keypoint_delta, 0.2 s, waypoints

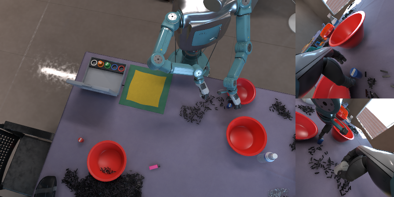R 309 1627 561, 1 100 -1, 46 -1 -89, 25, tips 15 27 124, 21 68 125, 4 67 125. L 530 1708 506, 1 100 1, -65 0 76, 67, tips 15 -6 125, 21 -88 126, 4 -88 125. Base. Camera 1800, -5 95 31, 100 5 0

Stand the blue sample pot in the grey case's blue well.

R464495530505500488491500515t504528490i499480494m501491497 L499507500496500503500499494t500500500i500500500m500500500 B500500500
